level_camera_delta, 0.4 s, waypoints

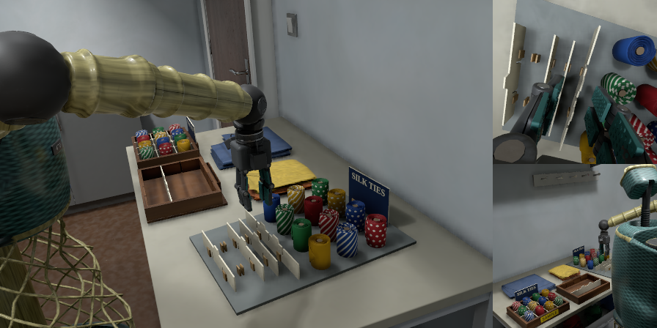R -25 492 899, 0 100 0, 92 0 40, 40. Base. Camera 630, -4 41 91, 100 9 0

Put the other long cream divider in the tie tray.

R527516473499499500500 B500500500
